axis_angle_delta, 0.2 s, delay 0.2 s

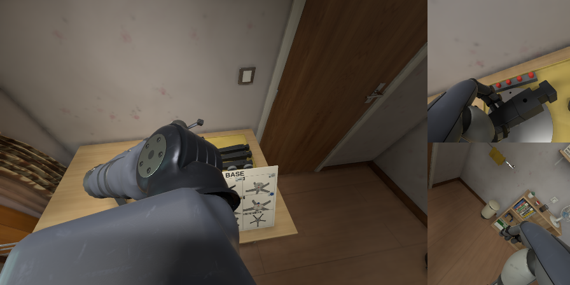R 462 -311 549, 0 0 -100, 100 0 0, 96, tips 15 -12 123, 21 106 124, 4 106 125, -13 107 122, -28 104 102. L 115 666 135, 12 -9 -99, 11 -99 10, 26, tips 15 -27 124, 23 -68 125, 5 -68 125, -10 -42 56, -22 -42 51. Base. Head 72 48. Camera 75 76 787, 21 63 -74, 95 -32 0

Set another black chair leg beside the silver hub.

right position: 0.0 -0.1 0.0
left position: -11.5 -2.1 0.0; rotation: 0.01 0.02 1.00 8.9; gripper: 1.1; thumb: 0.3 -3.5 -1.5; index: -0.2 2.0 -0.7; middle: 0.0 1.7 -0.7; ring: 0.0 -0.1 -0.1; little: 0.0 0.0 0.0
base: 0.0 0.0 0.0
